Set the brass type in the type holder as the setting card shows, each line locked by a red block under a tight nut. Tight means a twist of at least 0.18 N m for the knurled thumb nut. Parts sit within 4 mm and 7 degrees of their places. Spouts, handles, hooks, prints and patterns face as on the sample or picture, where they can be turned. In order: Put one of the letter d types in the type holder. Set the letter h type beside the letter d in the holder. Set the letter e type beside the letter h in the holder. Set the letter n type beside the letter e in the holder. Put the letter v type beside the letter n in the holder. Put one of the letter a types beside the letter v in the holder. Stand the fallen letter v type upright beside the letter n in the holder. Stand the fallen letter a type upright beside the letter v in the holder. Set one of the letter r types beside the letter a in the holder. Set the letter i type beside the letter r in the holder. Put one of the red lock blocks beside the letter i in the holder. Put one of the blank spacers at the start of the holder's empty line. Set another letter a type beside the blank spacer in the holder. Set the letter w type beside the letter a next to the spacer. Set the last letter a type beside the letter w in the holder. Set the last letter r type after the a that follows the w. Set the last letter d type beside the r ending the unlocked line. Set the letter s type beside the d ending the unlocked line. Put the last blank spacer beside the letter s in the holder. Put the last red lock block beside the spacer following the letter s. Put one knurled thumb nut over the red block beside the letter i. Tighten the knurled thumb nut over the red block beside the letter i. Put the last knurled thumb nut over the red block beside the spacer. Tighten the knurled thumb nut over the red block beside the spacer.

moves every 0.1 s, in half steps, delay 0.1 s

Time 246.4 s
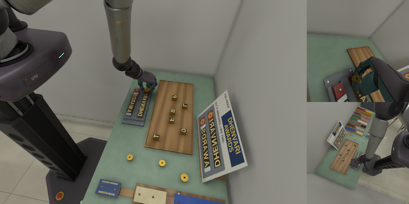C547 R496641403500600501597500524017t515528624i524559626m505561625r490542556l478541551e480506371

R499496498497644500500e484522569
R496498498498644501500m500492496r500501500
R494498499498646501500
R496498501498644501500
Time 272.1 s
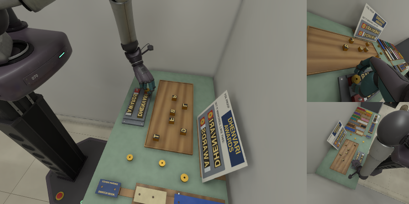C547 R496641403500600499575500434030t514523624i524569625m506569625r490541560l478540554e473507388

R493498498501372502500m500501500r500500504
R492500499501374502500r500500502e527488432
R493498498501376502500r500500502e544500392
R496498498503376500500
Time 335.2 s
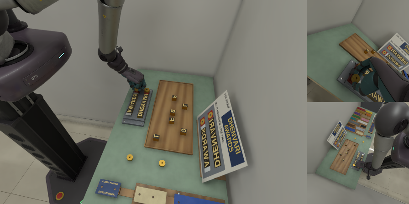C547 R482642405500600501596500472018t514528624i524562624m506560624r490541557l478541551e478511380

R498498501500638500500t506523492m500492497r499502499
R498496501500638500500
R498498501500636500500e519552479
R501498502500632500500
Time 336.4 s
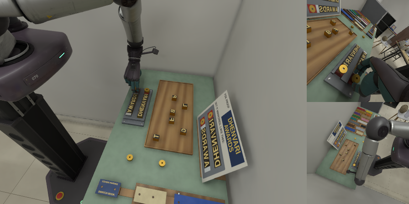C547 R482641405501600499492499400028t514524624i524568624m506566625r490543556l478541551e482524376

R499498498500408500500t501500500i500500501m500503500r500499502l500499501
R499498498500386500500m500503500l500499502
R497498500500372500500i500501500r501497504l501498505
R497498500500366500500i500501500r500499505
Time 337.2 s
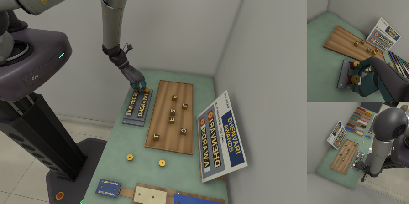C547 R483641405500600500595500470031t515524625i524570625m506570625r490541562l478539557e478510381

R496498498500364500500r500500502l500500502
R497498500500366500500r500500502
R496498498500366500500r500500502
R496498501502366499500l501500501
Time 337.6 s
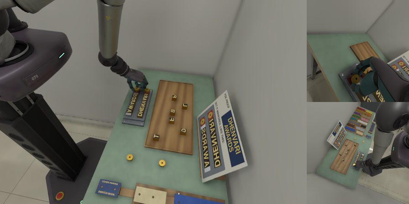C547 R482641406500600499590500544031t515524625i524570625m506570625r490541565l478539559e479506372

R496498498503368500500
R497500497501374502500t500506500i500496500m500496500e524514339
R501498494500388500500i500495500m500495500
R502498493502404499500t500506500
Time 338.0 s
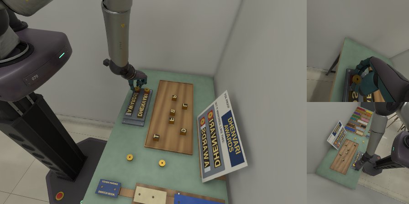C547 R481642406499600499538501592025t515527625i524567625m506567625r490541566l479539559e483507351

R508498494500436497500t500500499i500495500m500495500
R511498494i500495500m501500500
Ri500495500
R503498500502498499500t500504499i499498499m500498499
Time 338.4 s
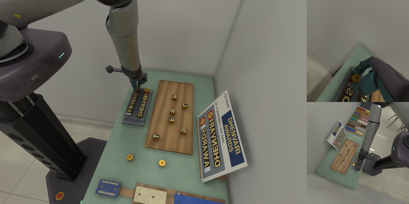C547 R482641405500600499511501599023t515527624i525563626m507566625r490541566l479539559e483513334

Rt501513497i498494498m499493498r500500498l500500498
Rt502521494i498491496m499490496r500500497
R500498500501512502500t502523493i498488496m499489496l501500497
R498498501501536502500r500500497
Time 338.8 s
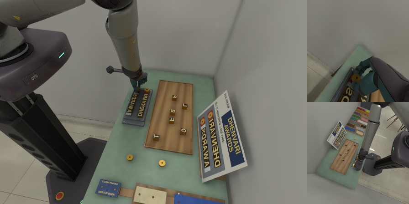C547 R482642405500600499512501599018t515530624i524563625m506563625r490540563l479539557e483514333

R500498503503566500500r500500497l501501497
R500496503502594499500t502519494i498490497m500492497
R503496500500612497500t503522493i498490497r500500497l500500498
R503498500497624497500l500500498e481490644
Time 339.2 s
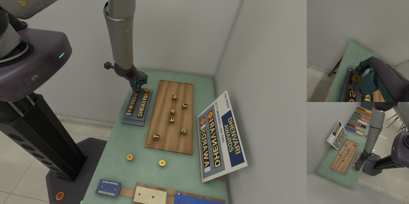C547 R482642406499600501553500585018t514529624i524562625m506562625r490540560l479540554e482506356

R503498497497632497500r500501497l500500498
R503498497497636497500t504523492l500501498
R502498496497638497500
R500498497497636497500r500501498l500501499
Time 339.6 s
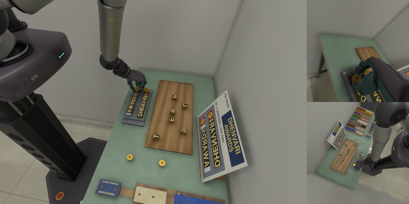C547 R482642406499600501596500527018t514528624i524561625m506562625r490541557l479541552e479508375

R500496497499636498500e489526553
R500496497499638498500
R499498498500638500500r499501499l500501499
R499498498500638500500
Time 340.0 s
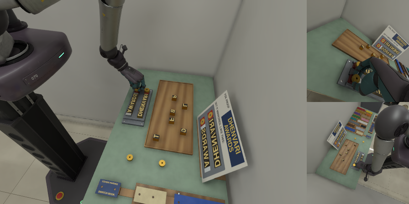C547 R482642405500600500588500453018t514528624i524561625m506562625r490542556l478541551e478512382

R499498498500638500500
R499498498500638500500
R499496498500632500500
R499496498500616500500
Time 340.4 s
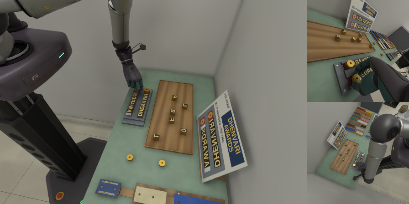C547 R482642405501600500531500405018t513529624i524562625m506563625r490543556l478542551e480519380

R497498500500594500500t503515496i499494498m500494498
R497496500500564500500t501503499i500498499m500498499
R497498500500536500500t500498500i500501500m500501500
Rt500496500i500503500m500503500
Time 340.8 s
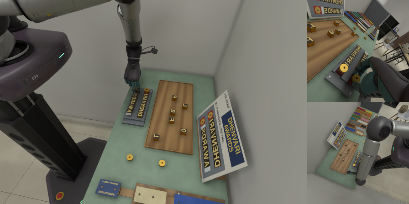C547 R482641405501600499491500400020t513528624i525563625m506564625r490543556l478542551e482523377

R499498498500494500500t500495500i500507500m500505500r500500501l500500501
R499498498500466500500t501495500i499507500m500506500r500500503l500498504
R499498498500436500500t501498500i499505500m500504500r501497505l500499503
R497498500500404500500i499501500r500498506l501499504
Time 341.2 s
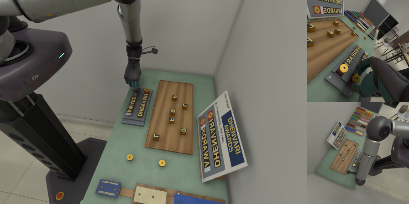C547 R483641405501600500502500400032t514523624i524570625m506570625r490542558l478541554e482522378

R497498500500384500500t501501500r500499503
R496498498500370500500r500500502l501498504
R497498500500366500500r500500502
R497498500500366500500l501499503e485456510
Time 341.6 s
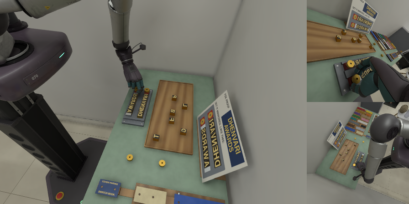C547 R483641405501600500565500424031t515524624i523570625m506570625r490540563l479539557e479515382

R497498500500366500500r500500502l500500502
R496498498500366500500r500500502
R496498498500364500500r500500502l500500501e503470469
R494498499500364500500
